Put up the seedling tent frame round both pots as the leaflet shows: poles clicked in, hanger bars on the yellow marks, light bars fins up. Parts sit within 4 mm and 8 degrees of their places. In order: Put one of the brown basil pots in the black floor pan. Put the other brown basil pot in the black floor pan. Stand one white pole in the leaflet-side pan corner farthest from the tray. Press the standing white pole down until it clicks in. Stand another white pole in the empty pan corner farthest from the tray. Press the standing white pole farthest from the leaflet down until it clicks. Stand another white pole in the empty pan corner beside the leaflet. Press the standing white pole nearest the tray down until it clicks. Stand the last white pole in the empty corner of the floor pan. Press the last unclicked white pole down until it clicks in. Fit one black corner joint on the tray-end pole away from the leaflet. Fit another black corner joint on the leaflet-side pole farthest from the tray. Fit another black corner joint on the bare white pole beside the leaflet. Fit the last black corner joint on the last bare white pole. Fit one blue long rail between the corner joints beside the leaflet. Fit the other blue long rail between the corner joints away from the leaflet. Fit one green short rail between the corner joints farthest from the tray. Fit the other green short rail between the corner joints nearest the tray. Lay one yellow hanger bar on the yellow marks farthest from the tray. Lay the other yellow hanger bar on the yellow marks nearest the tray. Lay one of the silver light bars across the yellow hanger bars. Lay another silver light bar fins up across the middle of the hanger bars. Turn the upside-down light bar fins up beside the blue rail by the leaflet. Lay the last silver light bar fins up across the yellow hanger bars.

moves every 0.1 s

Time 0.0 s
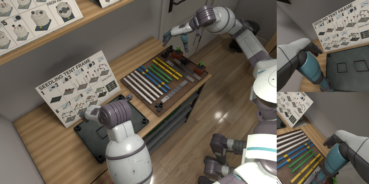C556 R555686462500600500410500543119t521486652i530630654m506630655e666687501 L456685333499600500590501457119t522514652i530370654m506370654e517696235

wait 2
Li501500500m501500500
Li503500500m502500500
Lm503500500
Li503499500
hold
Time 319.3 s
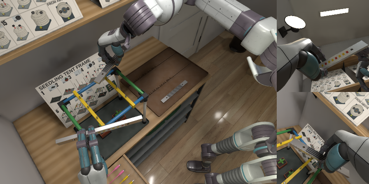C556 R469636382497600501411497545019t523539653i534579655m510578655e559603464 L464622295472486595495599513019t521461653i533421655m509421654e557648173

R473505453500519499500 L500502501
R476516454500518499500e453490450
R481530462500516500500e465490458
R488540471500513501500e475493468
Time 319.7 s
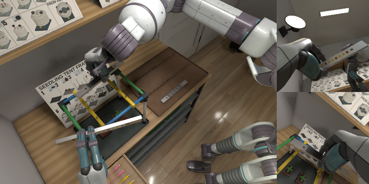C556 R459641365499600500424499565019t523539653i534579655m510578655e539600444 L463623295472486595495599513019t521461653i533421655m509421654e557649173

R494546483500509500500e484500479
R498542493500505500500e491507489
R499531499e497510497
R501523500
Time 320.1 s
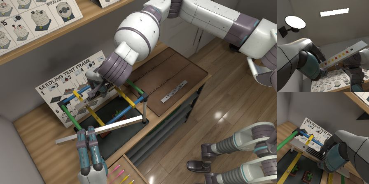C556 R457660359499600501432499573019t523539653i534579655m510578655e534602438 L464622295472486595495599513019t521461653i533421655m509421654e557649173

R500510500
hold
hold
R501499500
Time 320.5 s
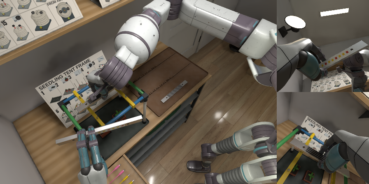C556 R457663359499600500432499573019t523539653i534579655m510578655e534604438 L464622295472486595495599513019t521461653i533421655m509421654e557649173

hold
hold
R501500500501500502500
R502501500503499505500
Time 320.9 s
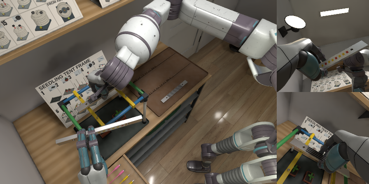C556 R457663359498600501432498573019t523539653i534579655m510578655e534604438 L464622295472486595495599513019t521461653i533421655m509421654e557649173

R502502499504498506500
R501502500
R500503500501500501500
R500504500
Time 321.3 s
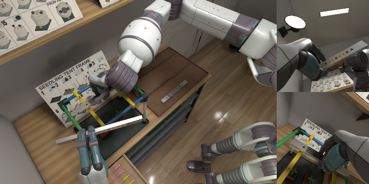C556 R457664359492600505431492572019t523539653i534579655m510578655e534604438 L464622295472486595495599513019t521461653i533421655m509421654e557649173

R500505500
R500504500
R500504500
R500504500
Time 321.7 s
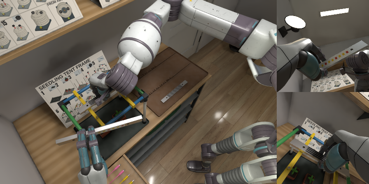C556 R457666359493600505431492572019t523539653i534579655m510578655e534605438 L464622295472486595495599513019t521461653i533421655m509421654e557649173

R500505500
R501505500
R501505500
R500504500
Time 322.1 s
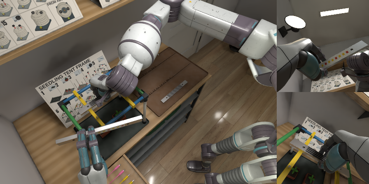C556 R457668359493600505431492572019t523539653i534579655m510578655e534606438 L464622295472486595495599513019t521461653i533421655m509421654e557649173

R500503500
R500499500
hold
R500500500
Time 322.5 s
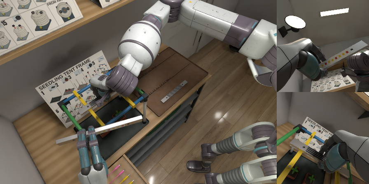C556 R457668359493600505431492572019t523539653i534579655m510578655e534607438 L464622295472486595495599513019t521461653i533421655m509421654e557649173

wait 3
Rt502529489i497484494m498486494
Rt500512497i499494498m499494498
Rt500499500i501500500m501500500
Ri501501500m501501500
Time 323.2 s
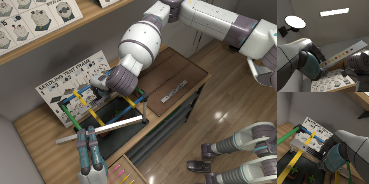C556 R457668359493600505431492572022t523537653i534580655m510579655e534607438 L464622295472486595495599513019t521461653i533421655m509421654e557649173

Ri500501500
Rt500500499m500501500
Rt500498500i499502500m500502500
Rt500494500i500506500m499506499
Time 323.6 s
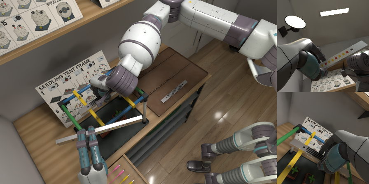C556 R457668359493600505431492572026t523535653i534582655m510581655e534607438 L464622295472486595495599513019t521461653i533421655m509421654e557649173

Rt499493500i500507499m499506499
R500500500t499495500i500504499m499504499
Rt499499500m500501500
Ri500499500
Lt505465486
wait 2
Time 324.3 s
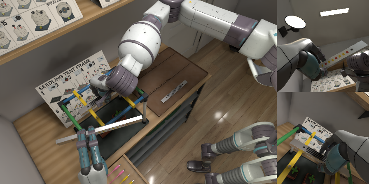C556 R457668359493600505431492572035t522530653i534586654m509586654e534607438 L464622295472486595495599513019t521461653i533421655m509421654e557649173

R500494500 L501501504
R500487500t500497500i500502500m500502500 L501503510
R500480500 L502506519501500500500
R500477501499500499500 L503509528502500500500
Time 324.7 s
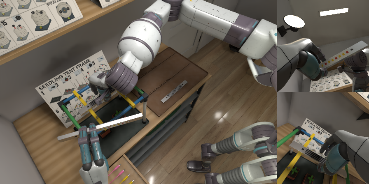C556 R457664359492600505431492572038t522528653i534587654m509587654e534605438 L464624299472486595495599513019t521461653i533421655m509421654e555651175

R500475501495501497500t500499500 L504511536502500501500
R500475502490503494500e506491508 L505511540502500501500e484517523
R501478503487504492500 L505511538e485515521
R502482504485504491500 L504510532e488513518
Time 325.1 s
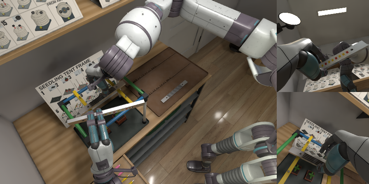C556 R457653359500600493434505575040t522528653i534588654m509588654e536602441 L466628315472483595494599516019t521461653i533421655m509421654e549658184

R502485503484504490500 L503508522e492509513
R502483502484504491500 L502503513
R503483502484504491500 L501501506
R505486502484504491500
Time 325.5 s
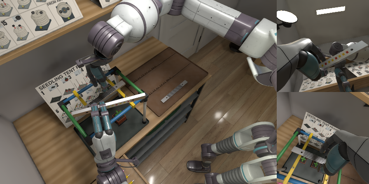C556 R459647359510596472439528574040t522528653i534588654m509588654e540603445 L467630321472483595494599516019t521461653i533421655m509421654e547661188

R505485501484504491500 L500500500
R505486502485504490500
R506487501485504490500
R506487500484504491500
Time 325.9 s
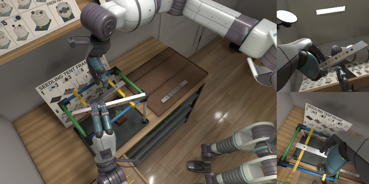C556 R462640359522583448451555567040t522528653i534588654m509588654e542606449 L467630321472483595494599516019t521461653i533421655m509421654e547661188

R507487500484504491500e508506509
R508488500484504491500
R508488498484504491500
R508491497484504490500
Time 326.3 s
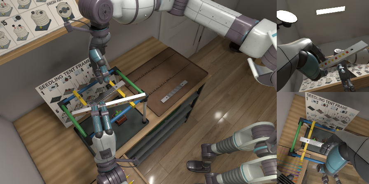C556 R465634357528565430462575555040t522528653i534588654m509588654e545610452 L467630321472483595494599516019t521461653i533421655m509421654e547660188

R508491496484504490500
R509491494485504490500
R510493492485503491500
R510494491484504491500
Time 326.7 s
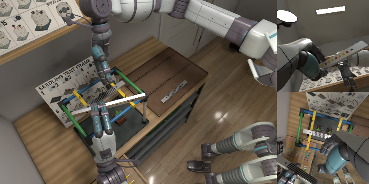C556 R469629354531544416477589538040t522528653i534588654m509588654e548615455 L467630321472483595494599516019t521461653i533421655m509421654e547661188

R509497490484504491500
R509499487484504491500
R509501481486503492500e504515503
R510502478489502493500e502512501
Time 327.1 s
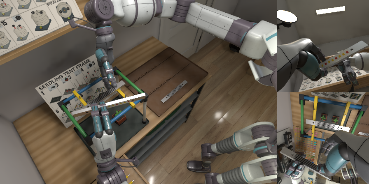C556 R473628348530520407490598518040t522528653i534588654m509588654e550622457 L467631322472483595494599516019t521461653i533421655m509421654e547661188

R508502479494501496500
R506502484
R503502491
hold
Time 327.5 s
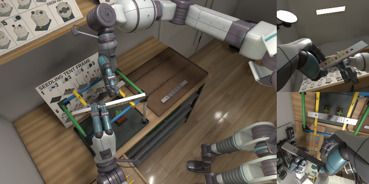C556 R476628341530514406494599513040t522528653i534588654m509588654e550625456 L467630321472483595494599516019t521461653i533421655m509421654e547661188

hold
hold
R502500494
R504501487
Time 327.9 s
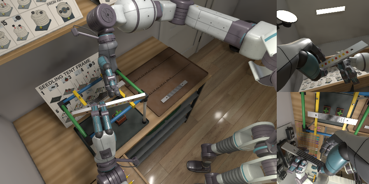C556 R476628341529514406494599513040t522528653i534588654m509588654e549625456 L467630322472483595494599516019t521461653i533421655m509421654e547661188

R507503479
R508505474
R507504477
R505502484
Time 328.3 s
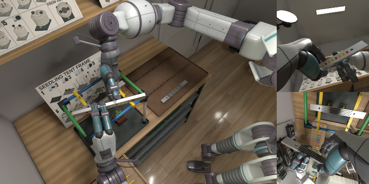C556 R479630331530514406494599513040t522528653i534588654m509588654e547626453 L467631321472483595494599516019t521461653i533421655m509421654e547661188

R503501492
hold
hold
Rt500501500m500499500
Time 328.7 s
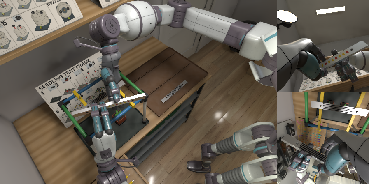C556 R479630329530514406494599513040t522528653i534588654m509588654e546626453 L467630321472483595494599516019t521461653i533421655m509421654e547661188

Rt500505500i500496500m500495500
Rt500508500i500493500m500492500
Rt500511500i500490500m500489500
Rt500510500i500489500m500489500
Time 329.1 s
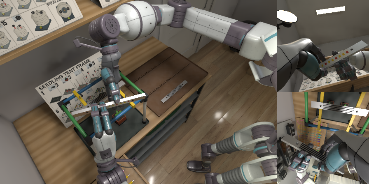C556 R479630329530514406494599513026t522535653i534582654m509581654e546626453 L467630321472483595494599516019t521461653i533421655m509421654e547661188

Rt500508500i500496500m500495500
Rt500505498i499499499m499497498
Rt502520493i498493497m499491495
Rt503532487i497485495m498484492
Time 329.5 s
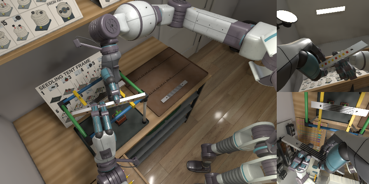C556 R479630329530514406494599513021t522537653i533579654m509579654e546626453 L467630321472483595494599516019t521461653i533421655m509421654e547661188

Rt504536485i498483494m499482491
Ri498482494m499481492
Rt504535486m499481492
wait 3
Lt502481495i499511497m500509497
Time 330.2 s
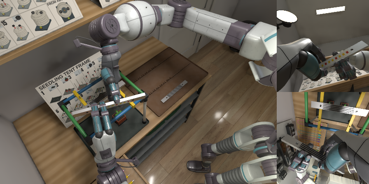C556 R479630329530514406494599513020t522538653i534578654m510578654e546626453 L467630321472483595494599516019t521461653i533421655m509421654e547661188

Lt499500500i500501500m500501500
Lt500501500i500499500m500499500
hold
Lt500500499i500499499m500499499
Li500499500m500499500
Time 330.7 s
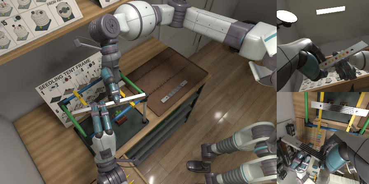C556 R479630329530514406494599513020t522538653i534578654m510578654e546626453 L467630321472483595494599516024t520464653i533420655m509419654e547661188

Lt500504500i500495500m500495500
Lt501509500i500492500m500491500
Lt501510500m500492500
Lt501506500m500496500
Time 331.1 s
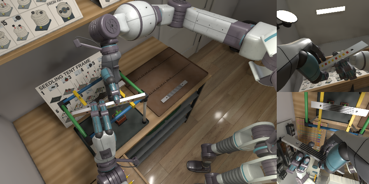C556 R479630329530514406494599513020t522538653i534578654m510578654e546626453 L467630321472483595494599516039t521471653i533413654m509411654e547661188

Lt500501500m500500501
Lm500501500
L501501497i501500500
L502501492
L505502484
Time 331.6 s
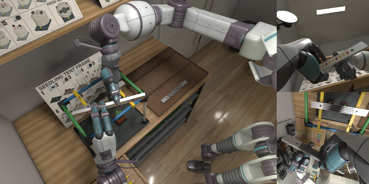C556 R479630329530514406494599513020t522538653i534578654m510578654e546626453 L467631320472483595495599516040t521472653i534411654m509412654e548660187

L508504475
L509506469
L510506467
L508504472
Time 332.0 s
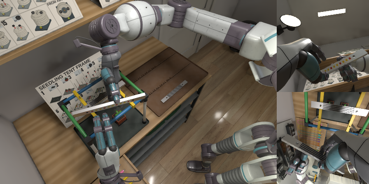C556 R479630329530514406494599513020t522538653i534578654m510578654e546626453 L471633308472483595495599516040t521472653i534412654m509412654e555658179

L505503480
L503502489
Le500496497
Re500496501
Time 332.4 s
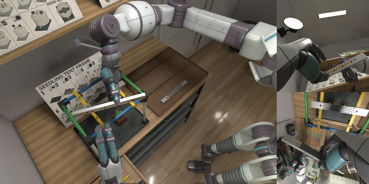C556 R479630329530514406494599513020t522538653i534578654m510578654e546626453 L472634302472483595495599516040t521472653i534412654m509412654e558657175

hold
hold
hold
hold
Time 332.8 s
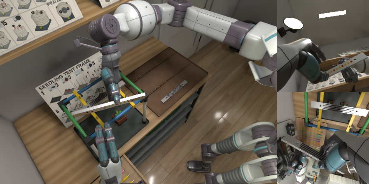C556 R479630329530514406494599513020t522538653i534578654m510578654e546625453 L472634302472483595494599516040t521472653i534412654m509412654e558656175

R494500503501500501500
R487501507502499502500
R479502512507498504500
R474502515511497506500
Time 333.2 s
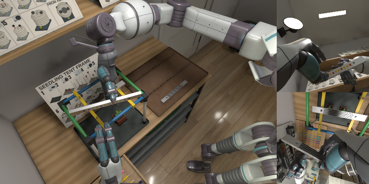C556 R474631332531519407491598517020t522538653i534578654m510578654e544624451 L472634303472483595494599516040t521472653i534412654m509412654e558656175

R472501515515496508500
R475502514516496509500
R477501514517496510500
R478502515517496510500
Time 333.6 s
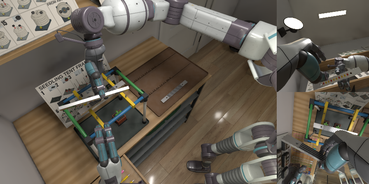C556 R464633339532542415478590537020t522538653i534578654m510578654e539616445 L472634302472483595494599516040t521472653i534412654m509412654e558656175

R478502516517496510500
R479503516517496510500
R480504517518496511500e494478491
R481505517518496510500e496479492
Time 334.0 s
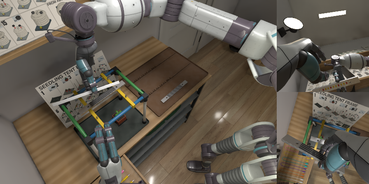C556 R455635346529566430463575555020t522538653i534578654m510578654e535608440 L472634302472483595494599516040t521472653i534412654m509412654e558656175

R483506518517496510500
R485506518517495510500
R488509520517495510500
R490510520517496510500
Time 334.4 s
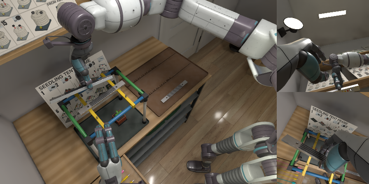C556 R448639355523584450450554568020t522538653i534578654m510578654e534602438 L472634302472483595494599516040t521472653i534412654m509412654e558656175

R493511521517496511500
R497513521517496511500
R502515520517496510500
R506516519517496510500e508494509
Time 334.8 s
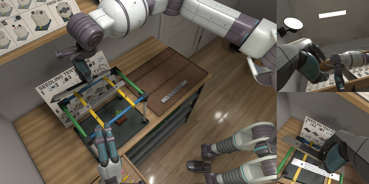C556 R446645365512596473440528575020t522538653i534578654m510578654e536600440 L472634302472483595494599516040t521472653i534412654m509412654e558656175

R509518517517495510500
R510520516516495509500
R510528516514496508500
R507531515512498506500
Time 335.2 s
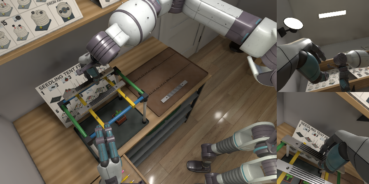C556 R449654373500600497433502574020t522538653i534578654m510578654e540600445 L472634302472483595494599516040t521472653i534412654m509412654e558656175

R503527510507499504500e502507504
R500519504
R500509501
hold
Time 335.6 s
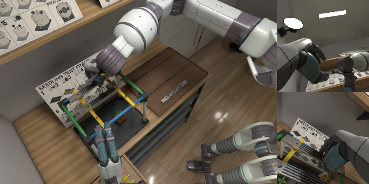C556 R449663376496600503433495574020t522538653i534578654m510578654e540603446 L472634302472483595494599516040t521472653i534412654m509412654e558656175

hold
hold
hold
R500501501498500499500
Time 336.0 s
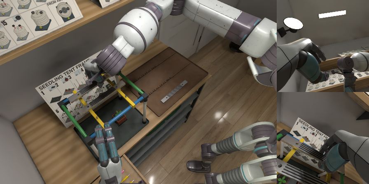C556 R450663376496600503433496574020t522538653i534578654m510578654e540603446 L472634302472483595494599516040t521472653i534412654m509412654e558656175

R500501501497500498500
R500502501497501498500
R500502500
R500503500500500500500
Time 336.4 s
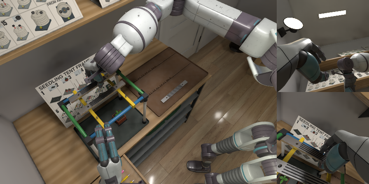C556 R450664376499600499433500574020t522538653i534578654m510578654e541604446 L472634302472483595494599516040t521472653i534412654m509412654e558656175

R500503500t505534486m498480491
R500504500
R500504500
R500504500
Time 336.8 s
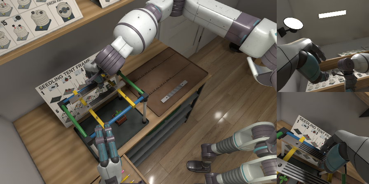C556 R450666376499600500433499574019t522538653i534578654m510578654e540605446 L472634302472483595494599516040t521472653i534412654m509412654e558656175

R500505500
R500505500
R500505500
R500504500
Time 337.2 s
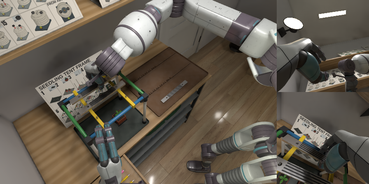C556 R450668376498600500433499574019t522538653i534578654m510578654e540606446 L472634302472483595494599516040t521472653i534412654m509412654e558656175

R501504500
hold
R500501500
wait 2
Rt502518494i498491497m499490496 L500500500
Rt500499500i500499500m500499500
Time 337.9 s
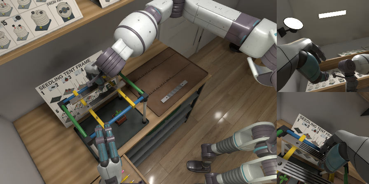C556 R450669376498600500433499574020t522538653i534578654m510578654e540607447 L472634302472483595494599516040t521472653i534412654m509412654e558656175

Ri500501500m500501500
hold
Rt500501500i500501500m500501500
Rt500500499i500501500m500501500
Rt500496500i500505500m500505500
